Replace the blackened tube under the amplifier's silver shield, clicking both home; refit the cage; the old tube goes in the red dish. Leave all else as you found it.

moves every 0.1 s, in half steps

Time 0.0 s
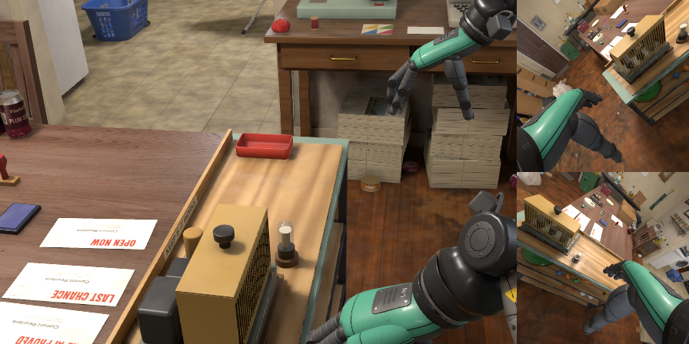C531 R564613480501600499406501533096t515488623i521606624m504606625r487607622l472604602e650614501 L525630363499600500594500467096t515512623i521394624m504394625r487393622l472396602e557618278

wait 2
Ri501500500r500489501l500498501
Ri502500500m501500500r500458494l502476507
Ri502500500m502500500r502437467l506446496
Rm502500500r503449447l507439468
Rr502476456l505461455
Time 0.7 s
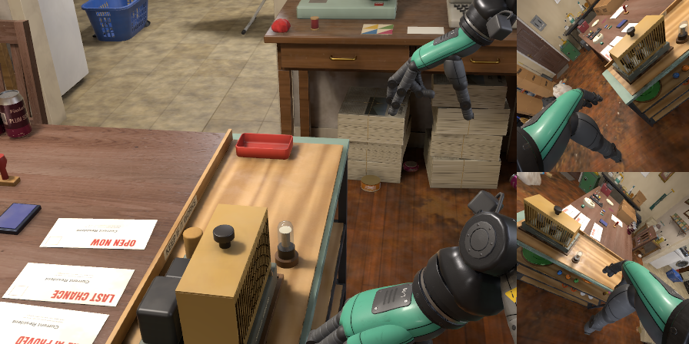C531 R564613480501600499406501533096t515488623i523605624m506606625r489543591l477550598e650614501 L525630363499600500594501467096t515512623i521394624m504394625r487393622l472396602e557618278

Rl501489465
Rr500500496l500501484
Rr500500498l500501494
Rr500501496l501500497 B502498501
B508492503
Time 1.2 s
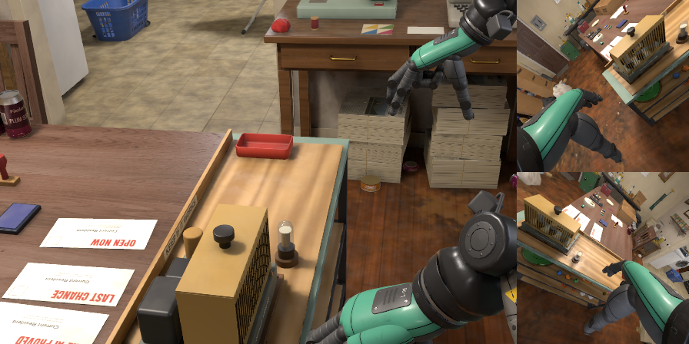C531 R564613480500600499406501533096t515488623i523606624m506606625r490539568l478539561e649614502 L525630363499600500594501467096t515512623i521394624m504394625r487393622l472396602e557618278

Rr500500498 B515485506
Rr500500499 B522479509
B528473512
B532469514
B534467515
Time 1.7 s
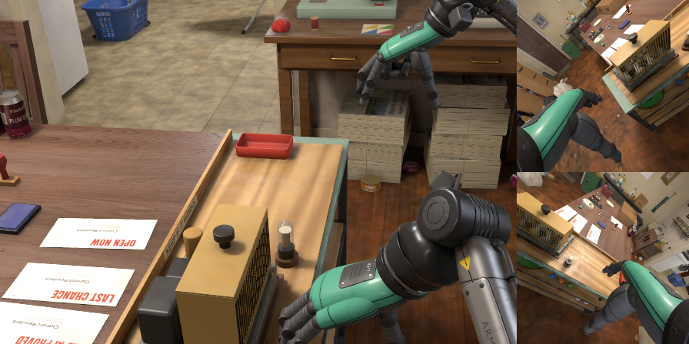C531 R551613493501600499405501530096t515488623i523606624m506606625r490540566l479539560e636614517 L517630374499600500596501470096t515512623i521394624m504394625r487393622l472396602e553618290

B535467515
B534468514
B531470513
B526474511
L503498498 B520480508
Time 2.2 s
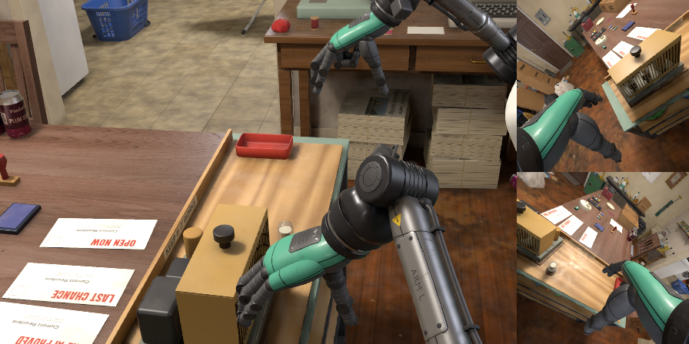C531 R533613509501600499403501525096t515488623i523606624m506606625r490540566l479539560e618614537 L505630389500600500597500475096t515512623i521394624m504394625r487393622l472396602e546618306

B513488505
B506495503
hold
R504496495
hold
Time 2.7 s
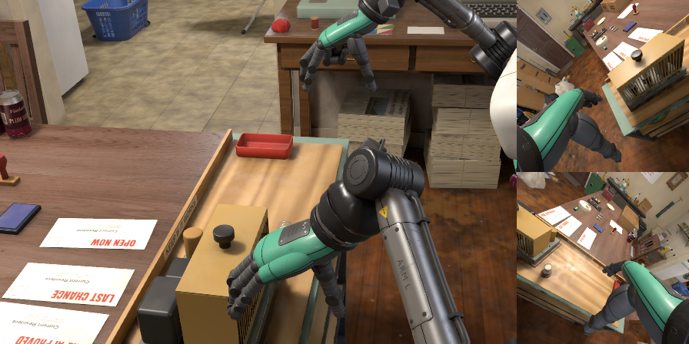C531 R530613511501600499403501524096t515488623i523606624m506606625r490540566l479539560e614614541 L503630391499600500597501476096t515512623i521394624m504394625r487393622l472396602e544618309

hold
hold
hold
hold
hold
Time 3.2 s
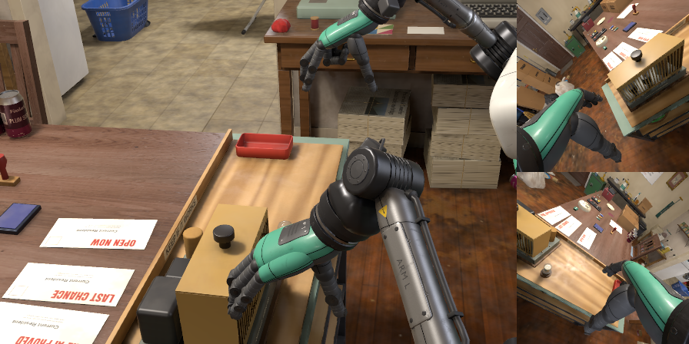C531 R530613511501600499403501524096t515488623i523606624m506606625r490540566l479539560e614614541 L503630391499600500597501476096t515512623i521394624m504394625r487393622l472396602e544618309

hold
R479502473t500503501i500494501m500497500 L496480481
R460506444t500508501i500489501m500492500 L490464459
R447508425t500512501i501486501m500488500 L485474435
R441508419t500512500i501488500m500488500 L483492420
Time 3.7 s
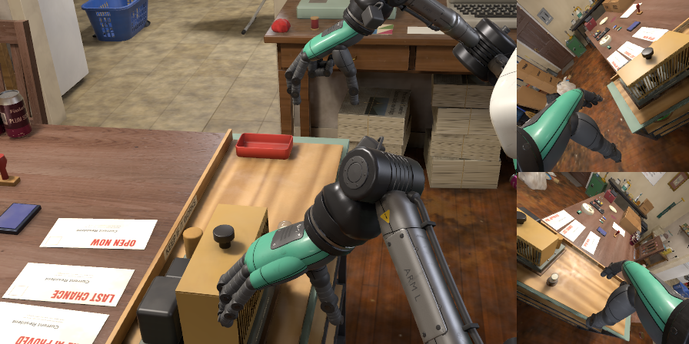C531 R521614499501600499403501524082t515498624i524592626m506596625r490540566l479539560e604611538 L501625381499600500597501476096t515512623i521394624m504394625r488393622l472396602e548618305

R437508416t500511500i500489500m500488500 L482498413
R440508417t500512500i500489500m500488500e427472462 L482498418
R440508417t500513500i500495500m500488500 L485498430
R440508417t500505500i500495500m500495500 L489500446
R440508417t500504500i500497500m500495500 L493500469
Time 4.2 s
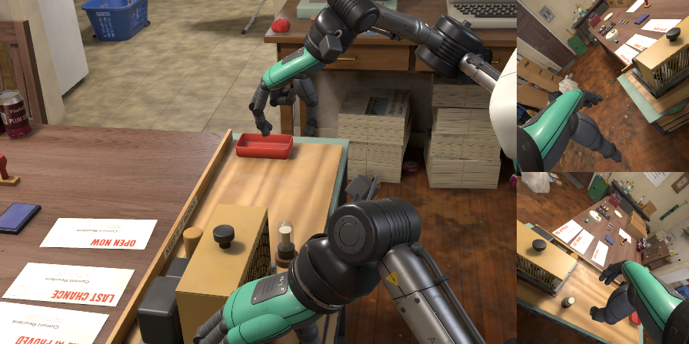C531 R503617477501600500403501524053t515513624i524580626m506581625r490540566l479539560e583605528 L496625362499600500597501476096t515512623i521394624m504394625r487393622l472396602e561621297

R438508418499498503500i500498500m500498500l500500499
R438510418t501513498i499494499m500493498r500501498l500500498
R440510417t500501500i500499500m500499500r500501500l500500499
R440508417t500499500l500500501 L502498499
R440508417r500500501l500500501
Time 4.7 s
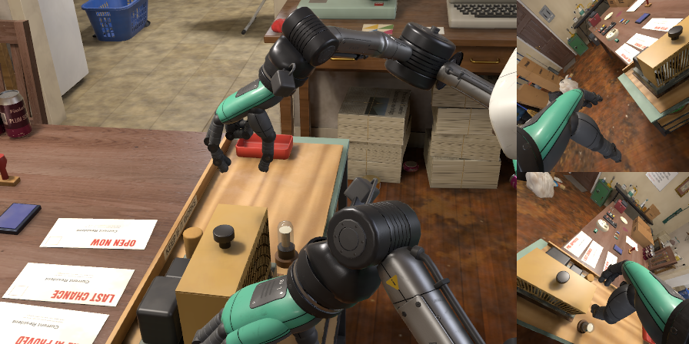C531 R486620454501600500403501523046t515516624i524578626m506578625r490541566l478539559e566601510 L496625362499600500597501476096t515512623i521394624m504394625r487393622l472396602e562622296

R441510423i500501500
R448516431
R466522453
R482526478
R495520496
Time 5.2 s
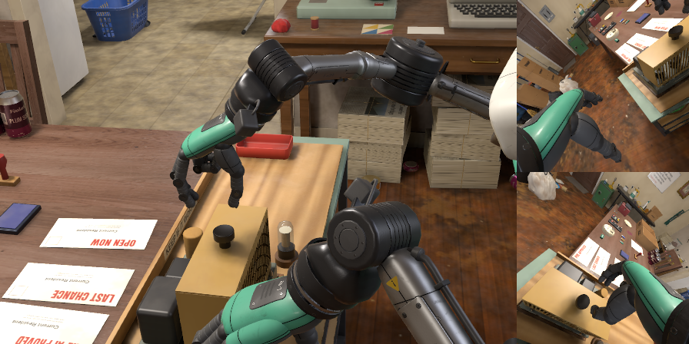C531 R476625441501600500403501523048t515515624i524578625m506578625r490540566l478539560e557601495 L496625362499600500597501476096t515512623i521394624m504394625r487393622l472396602e562622296

R501512502501500502500
R501504502
hold
L500500500
hold
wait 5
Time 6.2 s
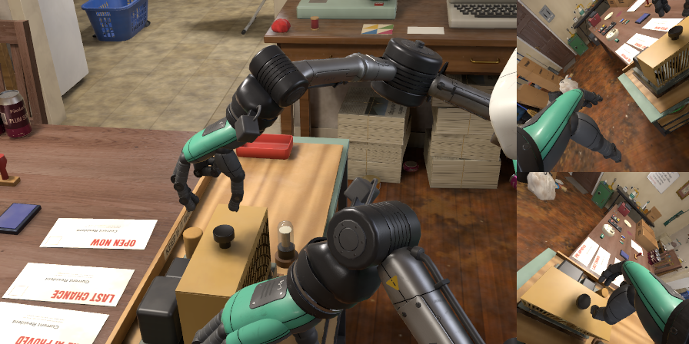C531 R476626441500600500403500523048t515515624i524578625m506578625r490540566l478539560e557602495 L496625362499600500597501476096t515512623i521394624m504394625r487393622l472396602e562622296

R514510487
R525524476500498500500
R519540482
R508550493t500503500i500497500m500497500
R500554500t500508500i500491500m500492500
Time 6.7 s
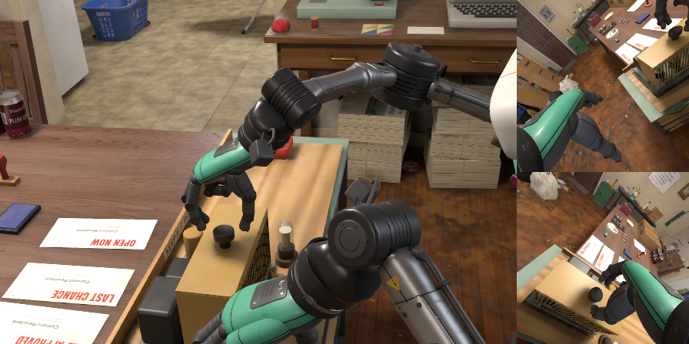C531 R479634438500600500403500522047t515516624i524578625m506578625r490540566l478539560e557605497 L496625362499600500597501476096t515512623i521394624m504394625r487393622l472396602e562622296

R500546500t500512500i500488500m500488500
R502528499t500511500i500488500m500488500
Rt500510500i500494500
Rt500509500i500494500m500495500
Rt500504500i500499500m500496500
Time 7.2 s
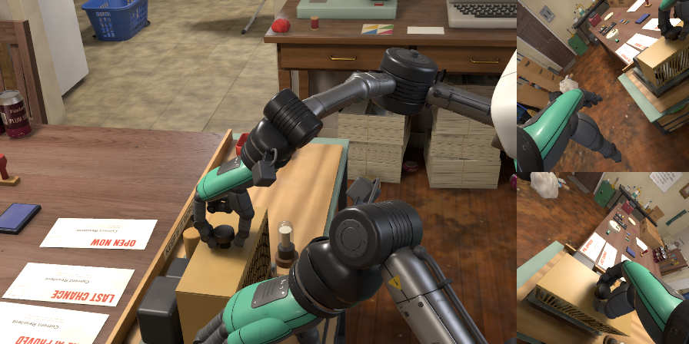C531 R480640437500600500403500522021t515528625i524565626m506563626r490540566l478539560e556608498 L496625362499600500597501476096t515512623i521394624m504394625r487393622l472396602e562621296

R497506502500500500500t500505500
Rt500506498i499495498m500498498r500500499
R499502503t501513496i499492498m500496498r500500497l501500497
R500484500t502518494i499490497m500494497
R500456500r500500497
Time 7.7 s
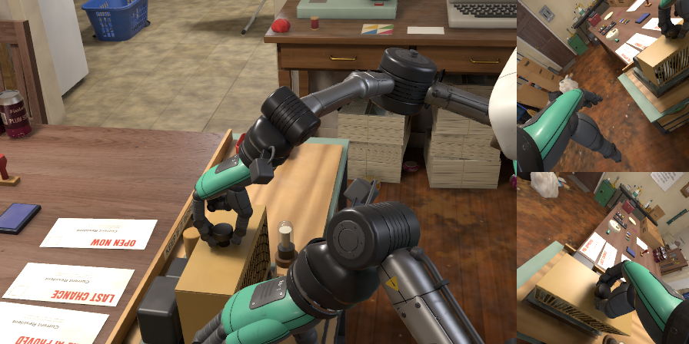C531 R479638438501600500403501522016t515531624i524564626m506560624r490540563l479539557e556607498 L496625362500600500597500476096t515512623i521394624m504394625r488393622l472396602e562622296

R502422499i498490497m500495498r500500497l501501497
R503398498i498489497
R502390499r500500497
R502392503r500500497l500500498
R498402524
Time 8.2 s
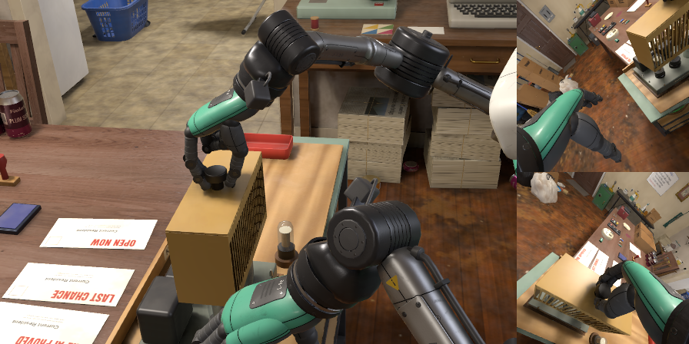C531 R479612438500600500402500522015t515531624i524564626m506559624r490540559l479540554e558596491 L496625362499600500597501476096t515512623i521394624m504394625r488393622l472396602e562622296

R494418550r500501497l500500498
R493452578
R489484599
R487502608r500501499l500501499
R488506607
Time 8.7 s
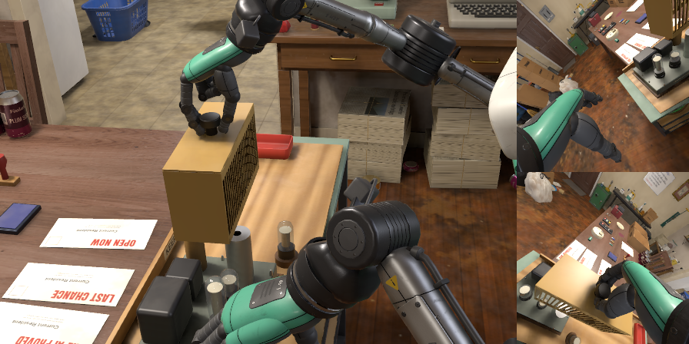C531 R477604462500600500402500522015t515531624i525563626m506559624r490541557l479541552e562594499 L496625362500600500597500476096t515512623i521394624m504394625r488393622l472396602e562622296

R490506606
R489504604r499501499l500501499
R487504605
R488506607
R489514604
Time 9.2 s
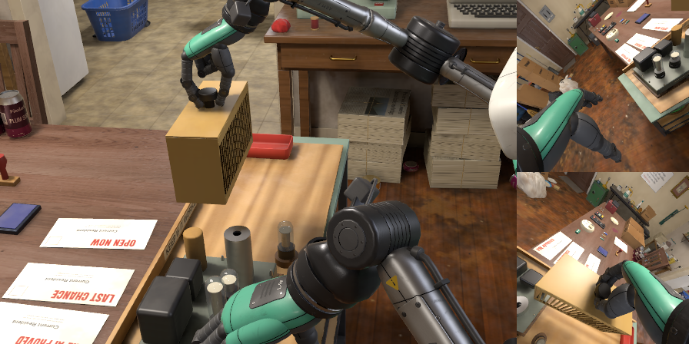C531 R474607492500600500402500522015t515531624i525563626m506559624r490542556l478542551e568599511 L496625362499600500597501476096t515512623i521394624m504394625r487393622l472396602e562622296

R489528597
R491554579
R494578557
R498594532
R500600512
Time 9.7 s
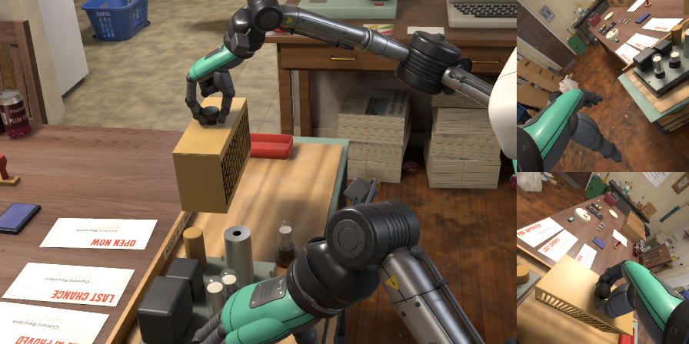C531 R472627508500600500403500522015t515531624i524563626m506560624r490542556l478542551e572609521 L496625362500600500597500476096t515512623i521394624m504394625r487393622l472396602e562622296

R501604502
R502600499
R502584499
R500564500t502511497i498492498m500497499
R501542497t501504499i499497499m500499499
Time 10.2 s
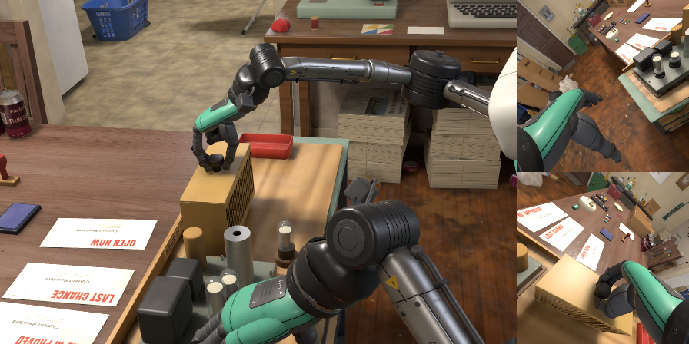C531 R472650508500600500403500522015t515531624i524564626m506559624r490542556l478542551e576620527 L496625362499600500597500476096t515512623i521394624m504394625r487393622l472396602e562622296

R502526499t500499500i500501500m500501500
R502512499t500499500i500501500m500502500
Rt500499500i500502500m500502500
Rt500498500i500503500m500503500
Rt500493500i500507500m500508500r500499501l500499501
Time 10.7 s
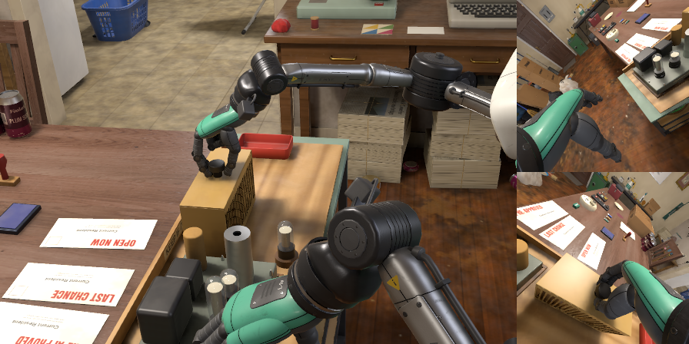C531 R473652508500600500403500522020t515530624i524566625m506563625r490542556l478542551e577621527 L496625362499600500597501476096t515512623i521394624m504394625r487393622l472396602e562621296

Rt500486500i500513500m500515500r501497503
Rt500484501i499513500r500498506l501498505
Rt500485501i499510500m500507501l501499504
Rt500489500i499505499m500501500l501498504
Rt500492500i500499500m500499501r500500502l500499504
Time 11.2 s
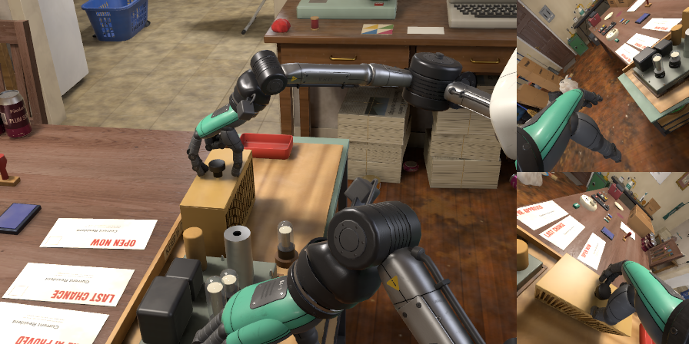C531 R472652508500600500403500522050t515513624i523580625m506576625r490540562l479539556e576621527 L496625362499600500597501476096t515512623i521394624m504394625r487393622l472396602e562622296

Rt500501500i500496500m500499500r500500504l500500504
R502478499t500507500i500499500m500499500e501484497
R502442499t501513499i500498500m500497499r500501501l501501500
R506422478t500509499m500498499l501500499
R514432445t500499500i500502500m500503500l501500500
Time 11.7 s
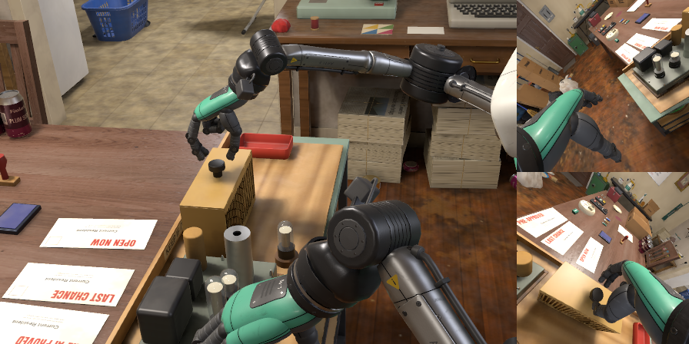C531 R473640504500600500403500522038t515523623i523577625m506574624r490541565l479539558e575616525 L496625362499600500597501476096t515512623i521394624m504394625r488393622l472396602e562621296

R517454418t499490501i500505500m500508501r500500501
R521480405t500489501m500508501
R523498396
R523500396t500497500
R523500396
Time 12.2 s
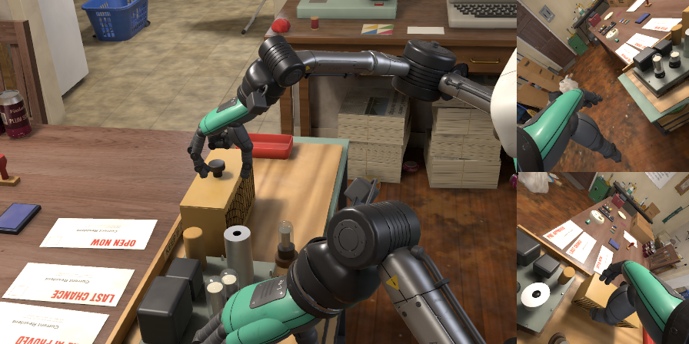C531 R478636477500600500403500522055t515511624i523582625m506582625r490541566l479539559e570612520 L496625362499600500597500476096t515512623i521394624m504394625r487393622l472396602e562621296

R523500396
R522504399
R521508405
R516518428
R510526462
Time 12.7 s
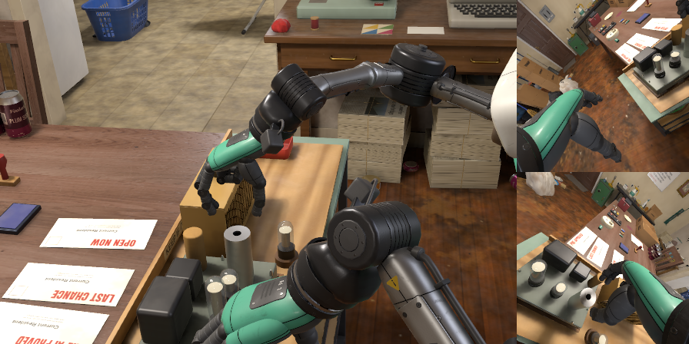C531 R483639454500600500403500522055t515511624i523582625m506582625r490541566l479539559e563610511 L496625362499600500597501476096t515512623i521394624m504394625r487393622l472396602e562621296

R504526486
R501516497
hold
R502500499
hold
R500500500
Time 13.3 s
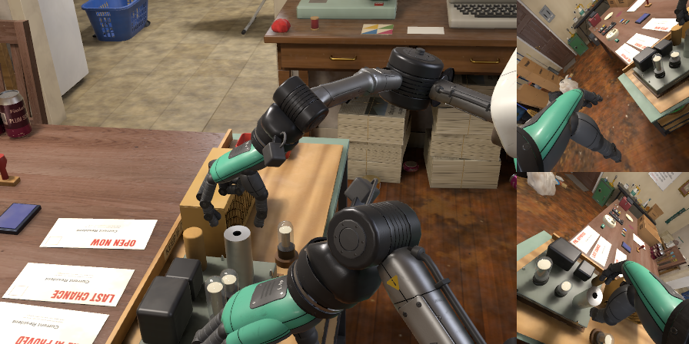C531 R483642453500600500403500522055t515511624i523582625m506582625r490541566l479539559e562612511 L496625362499600500597501476096t515512623i521394624m504394625r487393622l472396602e562621296

hold
hold
R501522502
R501544502t500504500i500497500m500497500
R501550502t500509500i500492500m500491500
R501542502t500512500i500488500m500488500
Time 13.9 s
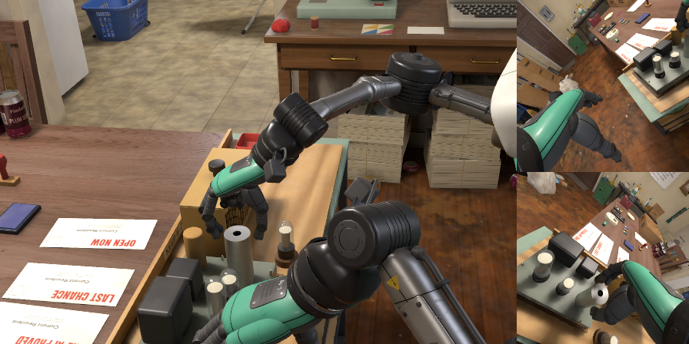C531 R483650453500600500403500522049t515515624i523579625m506579625r490541566l479539559e563615512 L496625362499600500597500476096t515512623i521394624m504394625r487393622l472396602e562621296

R502526499t500511500i500489500m500489500
R500508500t500506499i500498500m500497499
Rt502518496i499493498m500493497r500500498l500500498
Rt503530490i498487496m500487494r500500497
Rt503531490i498485497m500486495l500500497
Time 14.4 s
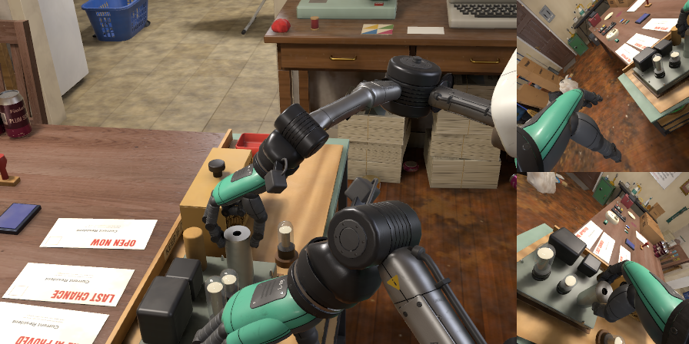C531 R483653453500600500403500522036t515522624i523573625m506573625r490541564l479539558e563616512 L496625362499600500597501476096t515512623i521394624m504394625r487393622l472396602e562621296

Rt503532489i499482496m499483494r500500497
Rr500500497l501501498
Rl501501498
R500500500t503532489r500500497l500501498
R500492500
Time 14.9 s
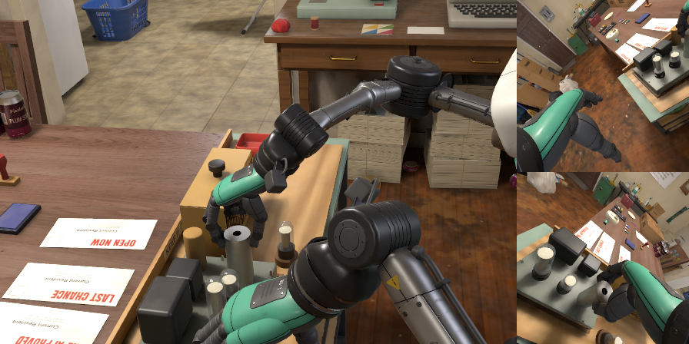C531 R483653453500600500403500522035t515522624i525572625m505572625r490541559l479541554e563616512 L496625362499600500597501476096t515512623i521394624m504394625r487393622l472396602e562621296

R500478500m500484495r500501497l500500498
R500452500e501472495
R502430499r500501498l500501498
R502412499
R503404505
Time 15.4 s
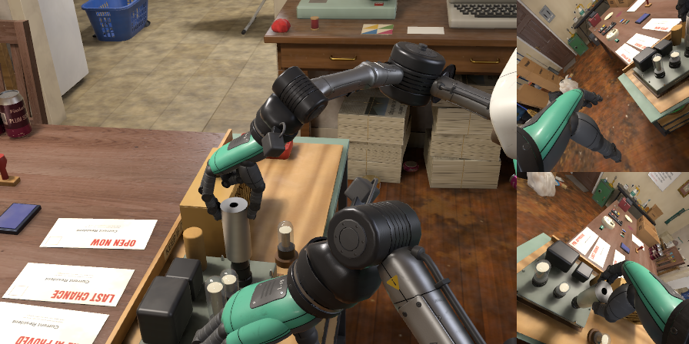C531 R483636453500600500403500522035t515522624i525572625m506572625r490542557l478542552e563609510 L496625362499600500597501476096t515512623i521394624m504394625r487393622l472396602e562621296

R513420527i497483496r500501499
R524442553
R534476578
R539502591
R540516592
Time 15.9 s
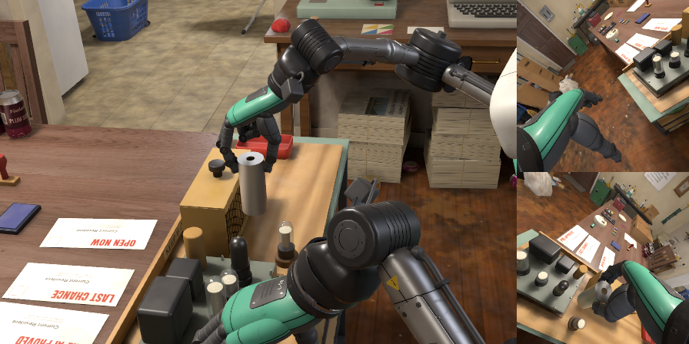C531 R491627471500600500403500522035t515522624i523573625m506572625r490542556l478542551e572607520 L496625362500600500597500476096t515512623i521394624m504394625r487393622l472396602e562621296

R542516591
R542516591
R539516591
R538524589t503528491i498484496m500486496r499501500l500500499
R537538583t503522494i499488497m500489497r499501499
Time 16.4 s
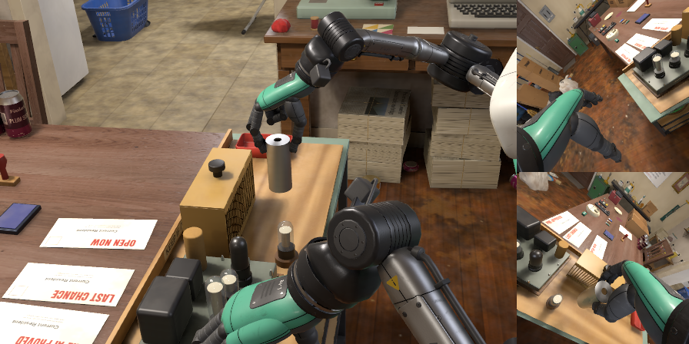C531 R503633496499600500403500522035t515522624i523573625m506572625r490543556l478542551e591615535 L496625362499600500597501476096t515512623i521394624m504394625r487393622l472396602e562621296

R526560561
R517582537t502522494
R507596517
R502596503e524522509
R502578499
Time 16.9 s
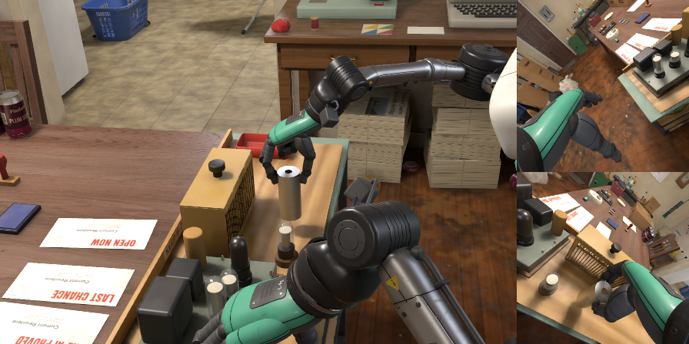C531 R506657503500600500403500522036t516522624i524573625m506572625r490543555l478542550e603623540 L496625362500600500597500476096t515512623i521394624m504394625r487393622l472396602e562621296

R500554500t501518496i499490498m500491498
R500538500t500506499i500497499m500497499
R502528499t500499500i500501500m500501500
R502514499t500499500i500502500
Rt500499500i500502500m500502500
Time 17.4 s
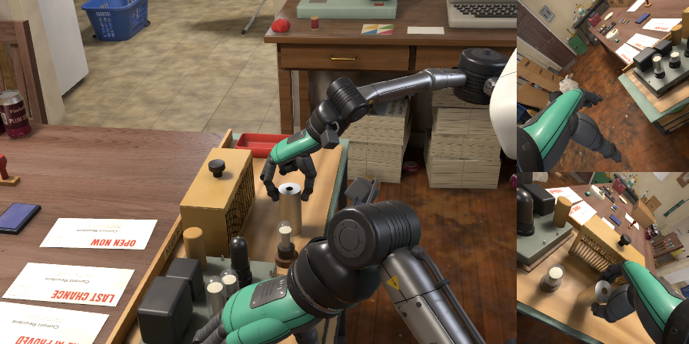C531 R506665503500600500403500522040t516520624i524575625m506574625r490543555l478542550e604625540 L496625362499600500597501476096t515512623i521394624m504394625r487393622l472396602e562621296

R500502500t500498500i500502500m500502500
Rt500494500i500505500m500506500r500499501l500499501
Rt500495500m500505500r501497503l501497503
Ri500502500m500503500r500499505l500499504
R500480500r500499504l501499503
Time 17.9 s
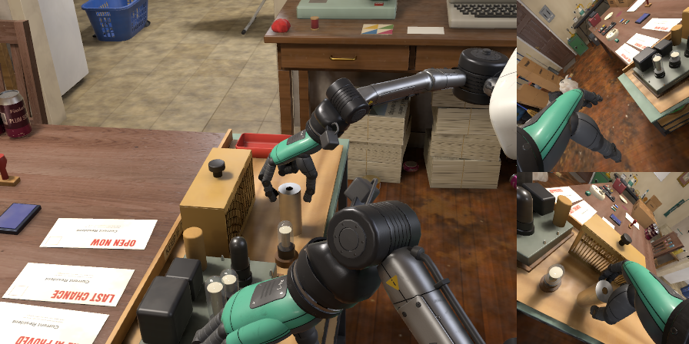C531 R506665503500600500403500522050t516515624i524579625m506580625r490541559l478540554e604625540 L496625362499600500597501476096t515512623i521394624m504394625r487393622l472396602e562622296

R501448502m500499500r500500507l501500506
R500420500t499500500r500499505l501499504
R499406494r500500504l501500504
R490416476t500503500i500499500m500499500r500500502l500500502
R477436449t501511499i499495500m500495499r500500499l500501500e446470479
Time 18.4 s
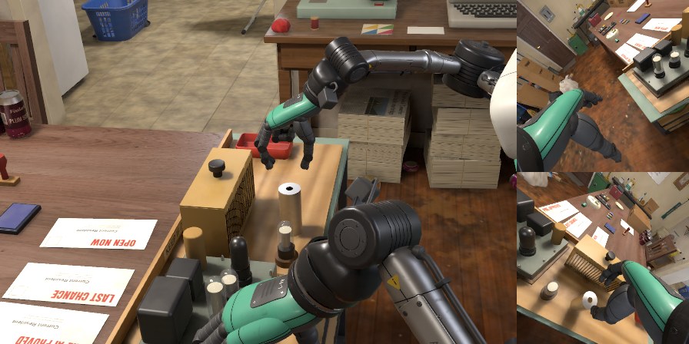C531 R504644499500600500403500522047t515516624i524578625m506578625r490540565l479539559e599620539 L496625362499600500597501476096t515512623i521394624m504394625r487393622l472396602e562621296

R466462427t500503500i500499500m500498500r500500501l500500501e433468469
R463484413t500511498i499494499m500494498r500500499l500500499
R461496409t499496500i500501500m500501500r500500501l500500501
R461500409i500501500
R460500408
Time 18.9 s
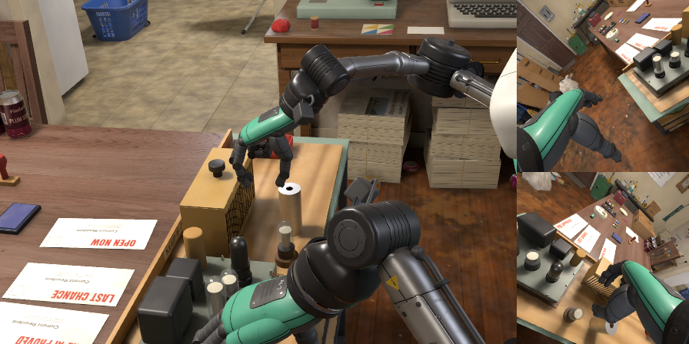C531 R493640475501600500403500522042t515519624i523576625m506576625r490540566l478539560e580614528 L496625362499600500597500476096t515512623i521394624m504394625r487393622l472396602e562621296

R460498408
R462500411
R465504416
R472512436
R482518462
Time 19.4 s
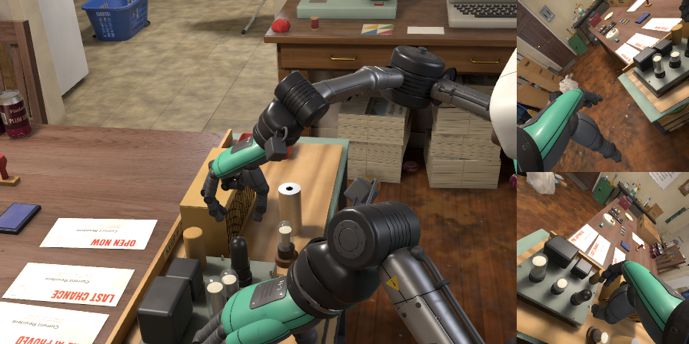C531 R483642454501600500403501522044t515517624i523577625m506576625r490540566l478539560e564612512 L496625362499600500597501476096t515512623i521394624m504394625r487393622l472396602e562621296

R493518483
R499512494
R502508499
hold
hold
hold
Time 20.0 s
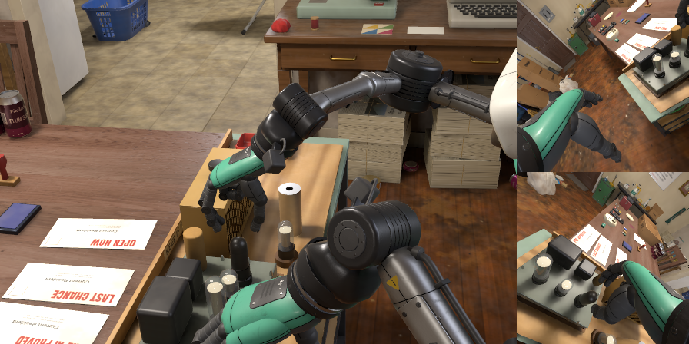C531 R483645453500600500403500522044t515517624i523577625m506576625r490540566l478539560e562613511 L496625362499600500597501476096t515512623i521394624m504394625r487393622l472396602e562621296

R502518499
R502538499
R502546499
R502542499t500503500i500498500m500498500
R502540499t500508500i500492500m500492500
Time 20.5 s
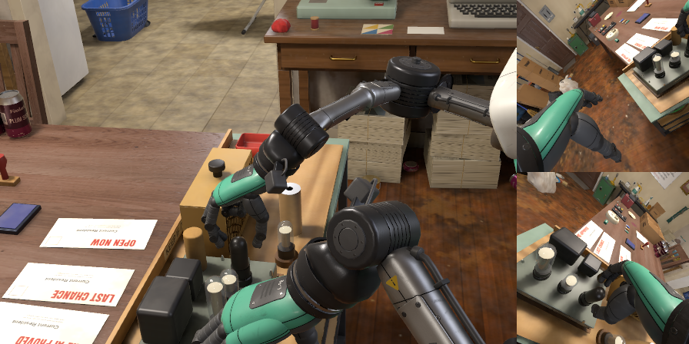C531 R483654453500600500403500522043t515518624i523576625m506576625r490540566l478539560e563617512 L496625362499600500597500476096t515512623i521394624m504394625r488393622l472396602e562621296

R500534500t500512500i500489500m500489500
R500522500t500511500i500489500m500489500
Rm500496500
Rt501503499i500500499m500499499l501500499
Rt502513496i499496498m500495497r500500497l501500497
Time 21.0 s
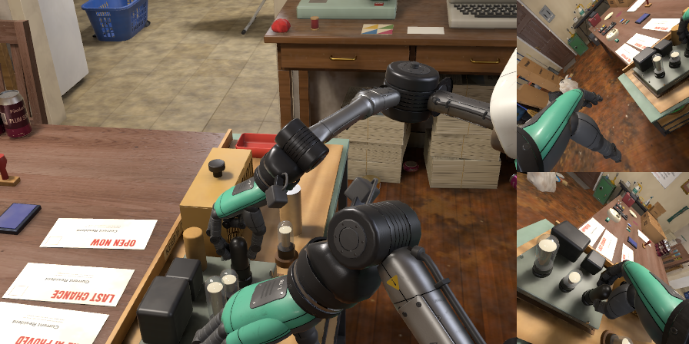C531 R483659453500600500403500522024t515528624i524567625m506567625r490540566l479539559e563619513 L496625362499600500597501476096t515512623i521394624m504394625r487393622l472396602e562621296

Rt502519493i499492497m500491496
Rt501513496i499494499m500493498r500500497
Rt501515495i499491498m500490497r500500497l500500498
Rt501515496l501500498
R502498499r500500497l501501498
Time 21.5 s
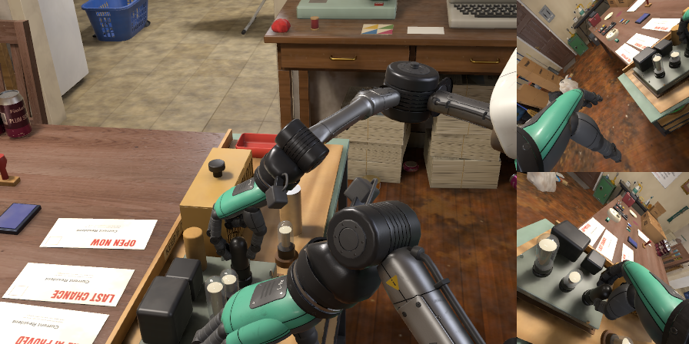C531 R483659453500600500403500522021t515529624i524565625m506566625r490540561l479540555e563619513 L496625362499600500597501476096t515512623i521394624m504394625r487393622l472396602e562621296

R502490499r500500497l500501498
R502478499
R502454499498502501500t501518494i498491497m500489496r500501497l500500498
R505432504499506503500t502521493i498490497m500488496l500501498
R509426523498514504500t501516495i499492498m500491497
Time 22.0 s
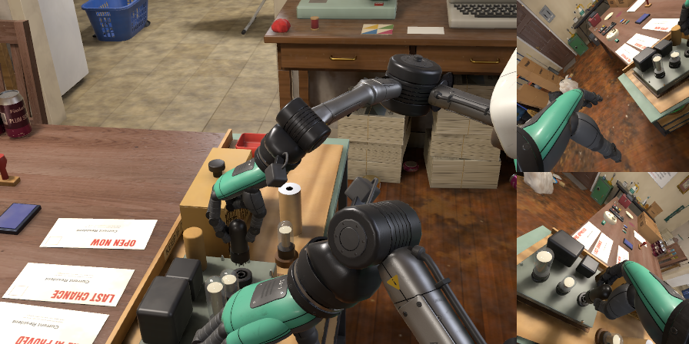C531 R483650453499600500403499524021t515529624i523565625m506566625r490541557l479541553e563616512 L496625362499600500597501476096t515512623i521394624m504394625r487393622l472396602e562621296

R512428544495522507500i499493498r499501499l500501498
R517454569493528509500
R524482585493532511500r500501499
R527496593491534512500t501517495i499492498r500502499
R526498592493534511500
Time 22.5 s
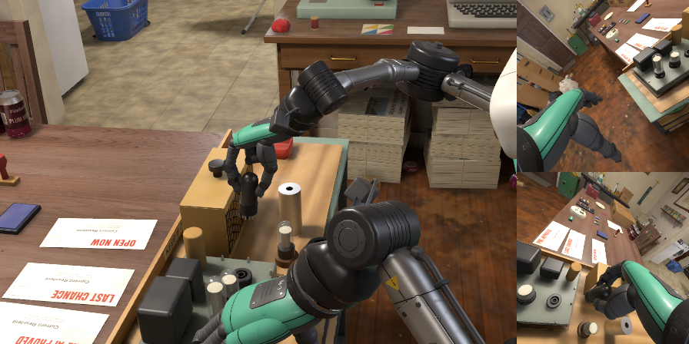C531 R489640474487599494415492552021t515529624i524565625m506566625r490543556l478542551e573614523 L496625362500600500597500476096t515512623i521394624m504394625r487393622l472396602e562621296

R525498590493534511500t502520493i498491497m499489495e553504543
R524498588493534511500t502522492i498489497m499488495
R525498587493534511500t501516495i499493498m500491497
R527500589493534511500
R525500590492534510500
